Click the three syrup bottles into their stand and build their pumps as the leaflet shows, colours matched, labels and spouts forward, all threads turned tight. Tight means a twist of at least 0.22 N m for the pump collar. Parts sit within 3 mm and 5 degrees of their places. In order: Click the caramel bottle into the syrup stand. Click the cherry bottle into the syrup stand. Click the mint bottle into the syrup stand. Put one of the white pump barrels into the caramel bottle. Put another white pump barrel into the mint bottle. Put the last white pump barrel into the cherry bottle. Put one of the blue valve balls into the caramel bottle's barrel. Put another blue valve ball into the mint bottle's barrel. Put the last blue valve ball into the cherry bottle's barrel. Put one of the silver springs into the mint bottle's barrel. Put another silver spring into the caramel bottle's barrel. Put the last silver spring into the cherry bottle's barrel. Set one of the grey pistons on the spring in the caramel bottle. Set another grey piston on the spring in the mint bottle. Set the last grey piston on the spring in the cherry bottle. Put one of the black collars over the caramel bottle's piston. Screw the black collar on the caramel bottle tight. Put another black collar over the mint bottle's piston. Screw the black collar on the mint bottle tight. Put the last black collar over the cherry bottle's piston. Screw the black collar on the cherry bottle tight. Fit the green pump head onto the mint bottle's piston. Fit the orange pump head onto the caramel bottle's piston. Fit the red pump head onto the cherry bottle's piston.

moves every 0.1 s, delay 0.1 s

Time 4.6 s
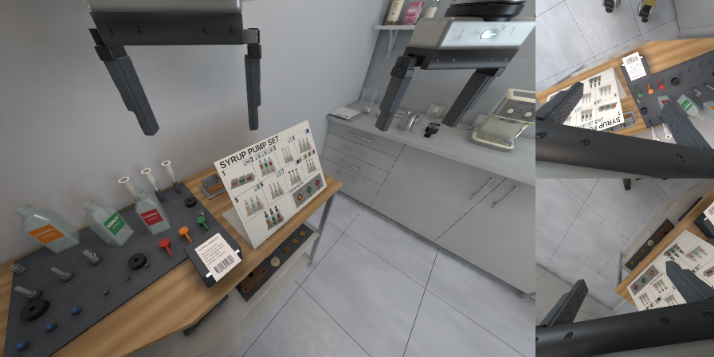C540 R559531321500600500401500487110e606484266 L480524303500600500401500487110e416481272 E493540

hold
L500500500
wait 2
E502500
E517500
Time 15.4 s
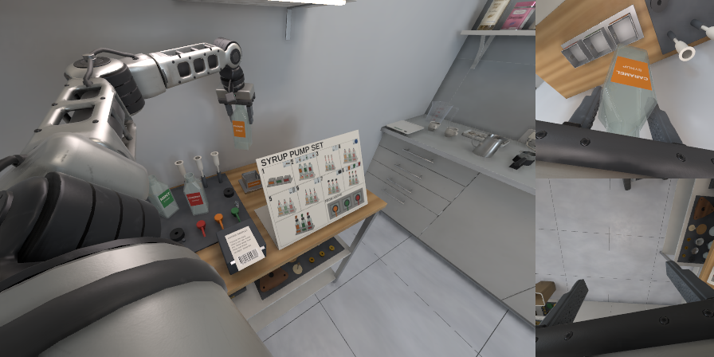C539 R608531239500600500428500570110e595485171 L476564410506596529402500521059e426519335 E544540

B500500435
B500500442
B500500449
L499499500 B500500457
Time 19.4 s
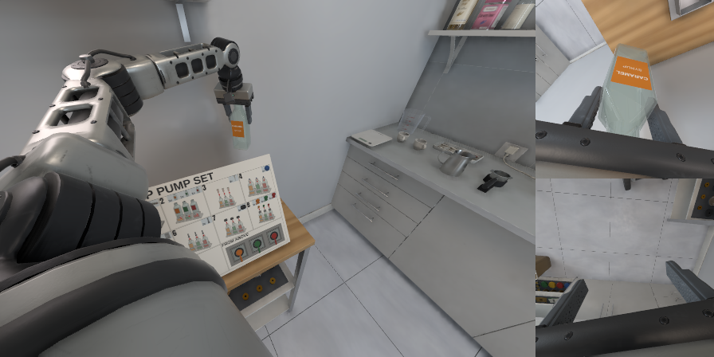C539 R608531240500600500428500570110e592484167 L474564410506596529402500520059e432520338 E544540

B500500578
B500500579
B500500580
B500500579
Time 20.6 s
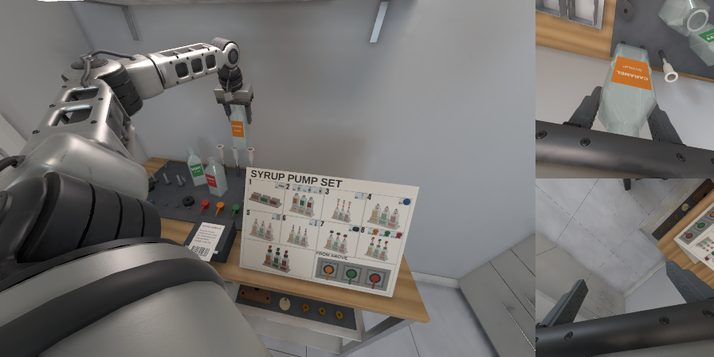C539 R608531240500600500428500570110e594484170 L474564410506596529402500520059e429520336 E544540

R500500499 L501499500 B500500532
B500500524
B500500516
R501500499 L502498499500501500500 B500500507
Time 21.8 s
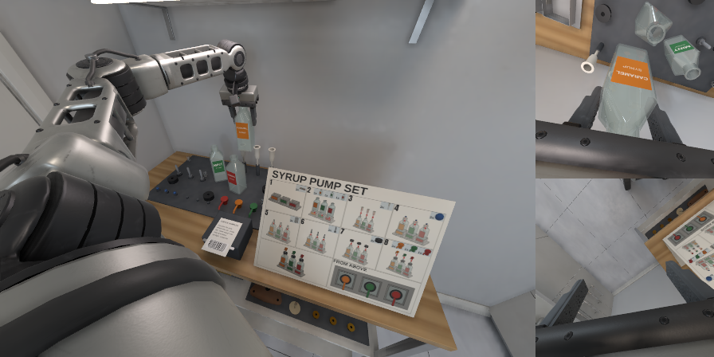C539 R608531239500600500428500570110e594485169 L482566407507596529402500522059e432519337 E544540

L542520487500503500500
L542523486
L541525486500502500500e522500507
L541526487500502500500e526499507
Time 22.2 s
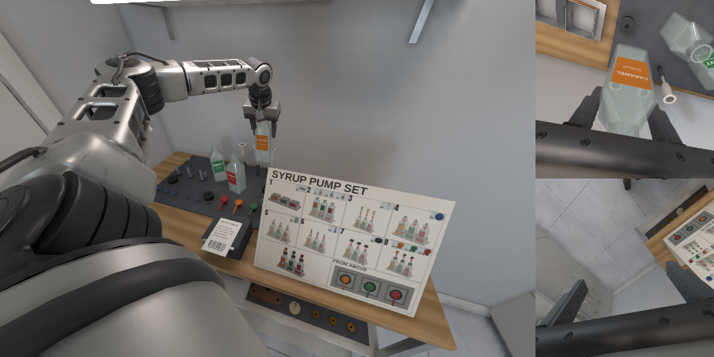C539 R608531239500600500428500570110e594485169 L501577402507596528403500525059e441520341 E544540

L541527487500502500500e529501507
L541527487500502500500
L540526487500502500500
L537524487500502500500
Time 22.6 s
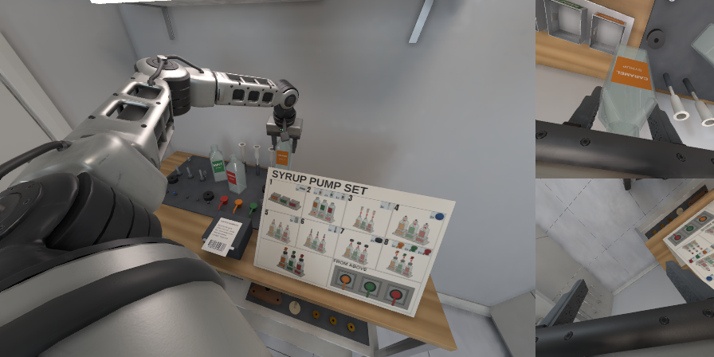C539 R608531239500600500428500570110e594485169 L517587397508596528404500528059e451520343 E544540

L526517491
L515509495500501499500
L508504497
L504502498
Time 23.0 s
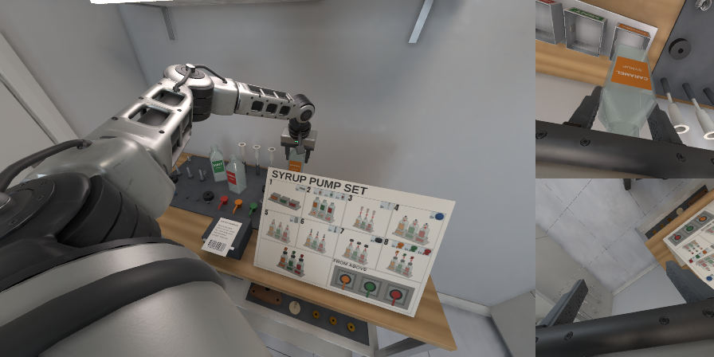C539 R608531239500600500428500570110e594485169 L527594393509596528404500530059e461523344 E544540

hold
L501499500
hold
hold
hold
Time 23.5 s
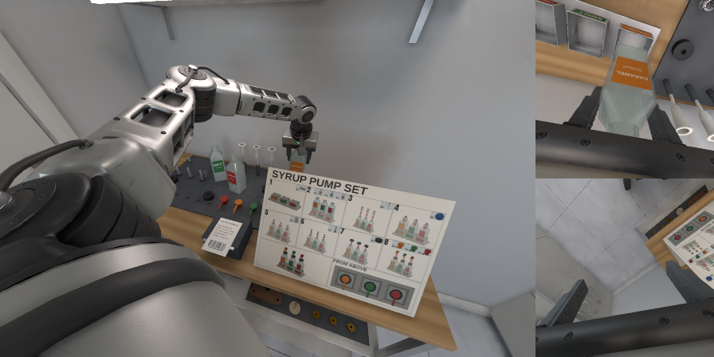C539 R608531239500600500428500570110e594485169 L528595393509596528405500530059e462524344 E544540

L499500497500502500500
L498499495500503501500
L498499494499503501500
L499499495499503500500
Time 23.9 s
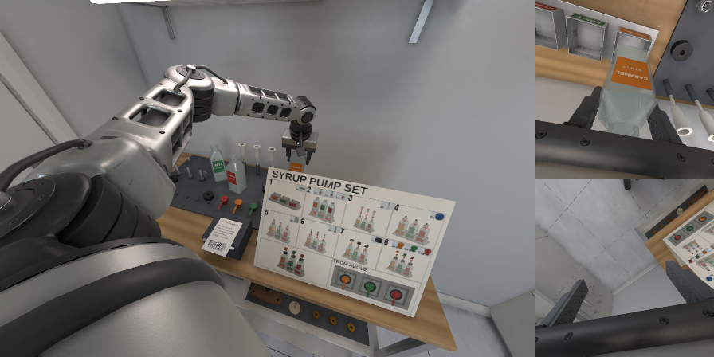C539 R608531239500600500428500570110e594485169 L528595392509596528405500533059e461524344 E544540

L499499497
L499499498
hold
hold
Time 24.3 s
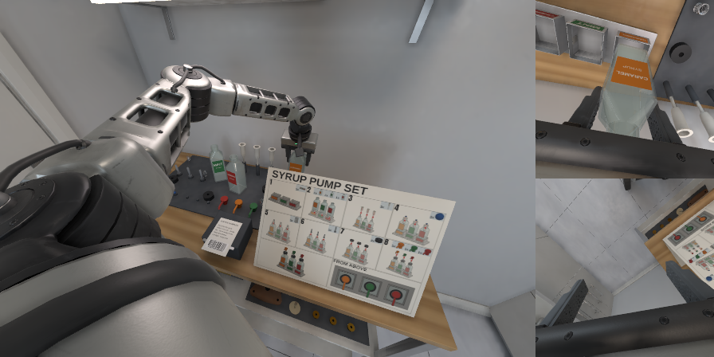C539 R608531239500600500428500570110e594485169 L527595390510596527406500535059e460524344 E544540

hold
L500502500
L501506500
L501513500e504501500
L500518499
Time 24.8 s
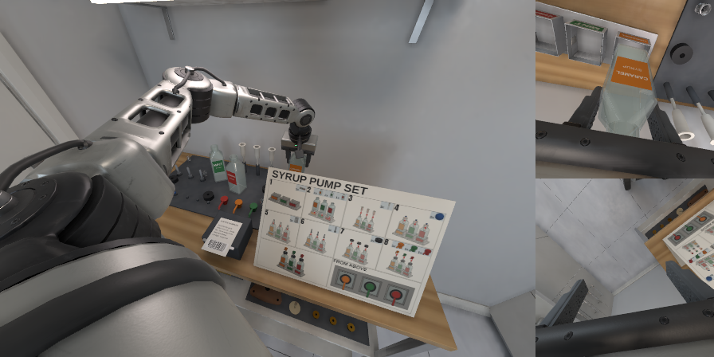C539 R608531239500600500428500570110e594485169 L528599390510596527406500534059e461525344 E544540

L500521499
L500522500
L500519500
L500515499
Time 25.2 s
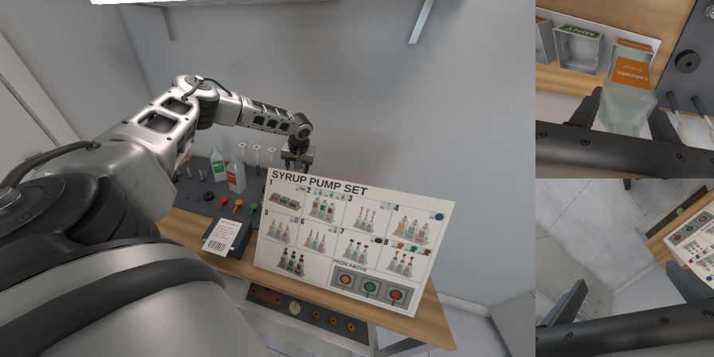C539 R608531239500600500428500570110e594485169 L528608390510596527406500534059e463529345 E544540

L500513499
L499515499
L499518499
L499518499
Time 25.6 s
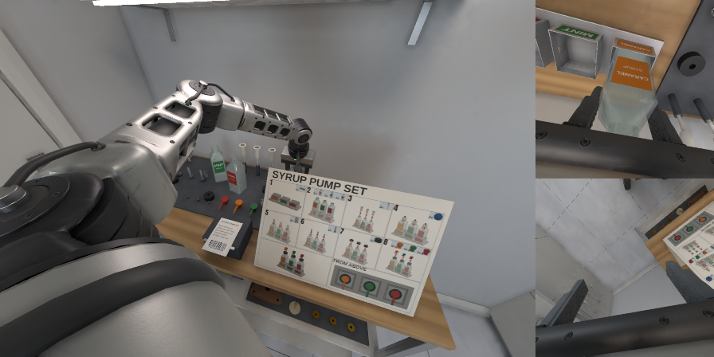C539 R608531240500600500428500570110e594485170 L528610391511595528406501534060e464530346 E544540

L499517499
hold
L499511499498501502500
L499506498
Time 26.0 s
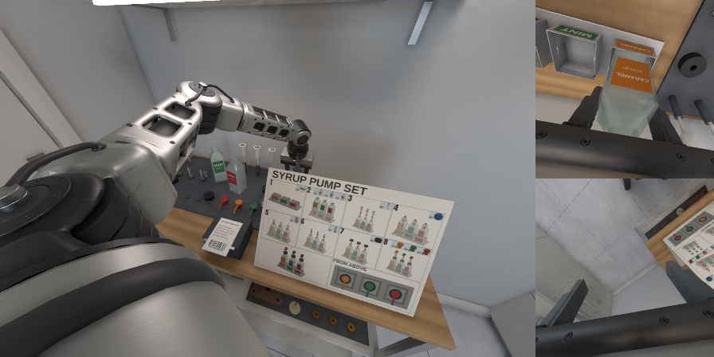C539 R608531240500600500428500570110e594485170 L528611391511595528406501534059e463531346 E544540

L500501499
L500497499
hold
hold
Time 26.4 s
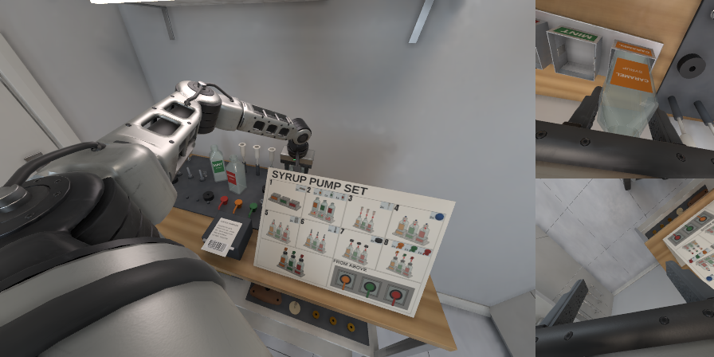C540 R608531239500600500428500570110e594485169 L527610390510596526406501534059e463530345 E544540

hold
L500497499500501501513
hold
hold
hold
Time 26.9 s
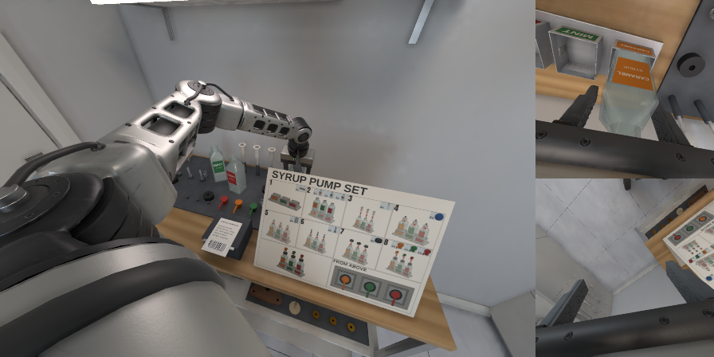C539 R608531240500600500428500570110e594485169 L528609390510596526406500535072e463530345 E544540

L500497500
L500488500
L499475500e495485499
L498462500
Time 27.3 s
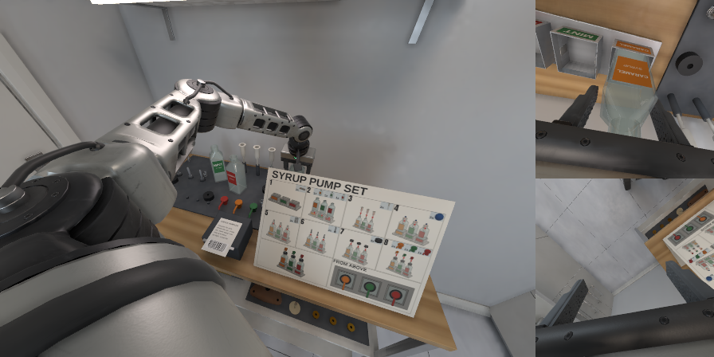C539 R608531239500600500428500570110e594485169 L528606390510596526406500535072e462527345 E544540

L493457500500500500512
L485462500
L475472501500501500500
L466481502
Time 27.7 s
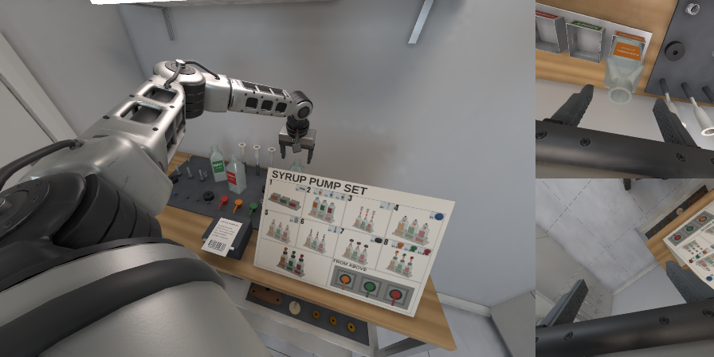C539 R608531239500600500428500570110e594485169 L523588390510596526407500536084e453521344 E544540

L458490502500501500500
L452497502501502500500
L449501502501502500500e455507486
L449503502500502500500e459507484
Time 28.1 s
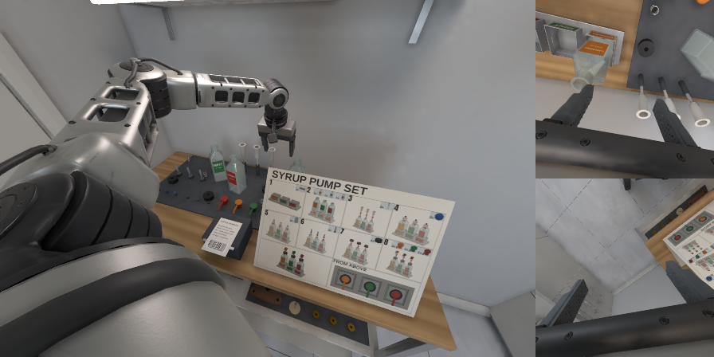C539 R608531239500600500428500570110e594485169 L506584391511596527407500537084e438522340 E544540

L450503501500502500500e461511482
L449503501500502500500e462517480
L449502502
L450502502500501501500
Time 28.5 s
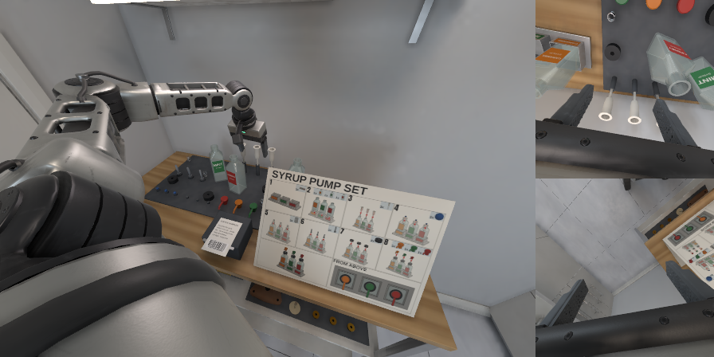C539 R608531239500600500428500570110e594485169 L481586392512596527409501541084e417529330 E544540

L459502501500502501500
L474502501
L486501501
L493500501
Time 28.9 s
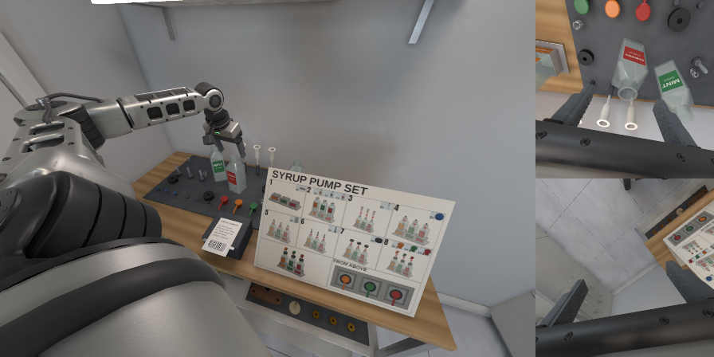C539 R608531239500600500428500570110e594485169 L465586392513596527409500542084e410534324 E544540

L496500500
L498500500500500500500
hold
hold
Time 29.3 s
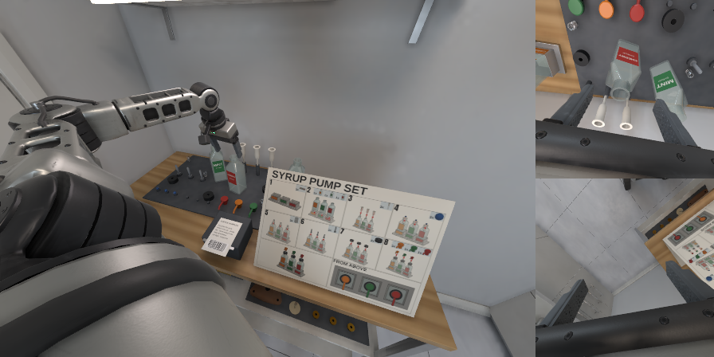C539 R608531239500600500428500570110e594485169 L464586392512596527410500543084e409534323 E544540

L501507501500501500500
L503515502500503500500
L504524504500505500500
L506531506500505500500
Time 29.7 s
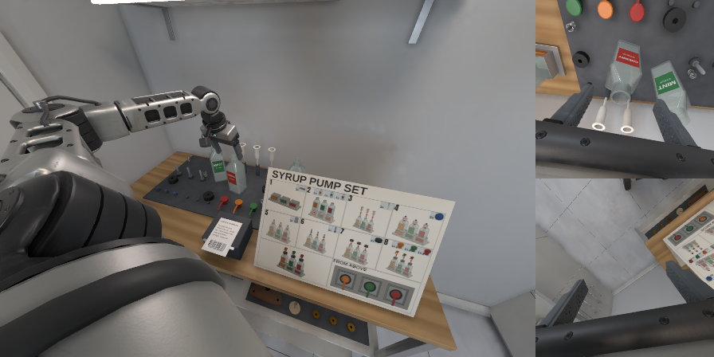C539 R608531239500600500428500570110e594485169 L464591393513596526411500545084e410533325 E544540

L506532506500504500500
L505529506501503500500
L504524506501502500500
L503520506
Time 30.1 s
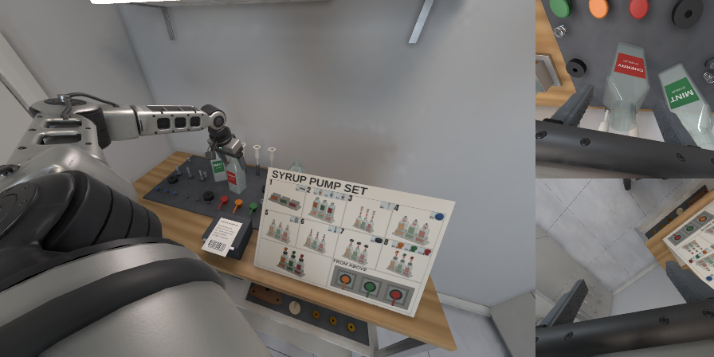C539 R608531239500600500428500570110e594485169 L467604396514596526414499551084e415532329 E544540

L502515504
L501510502
L501504501
hold
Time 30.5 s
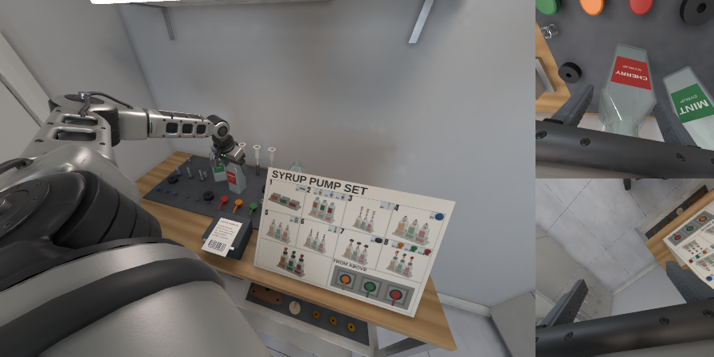C539 R608531239500600500428500570110e594485169 L468610397515596526414500551084e418532331 E544540

hold
L500500500500500500468
hold
hold
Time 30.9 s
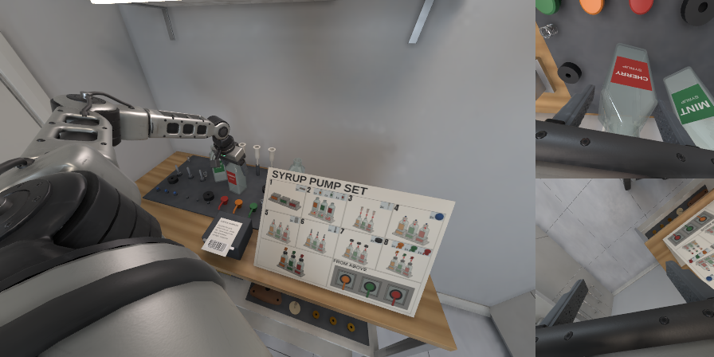C539 R608531239500600500428500570110e594485169 L468610397515596526414500551059e418532331 E544540

hold
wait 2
L500492500500500500490
L502482500
L508469499
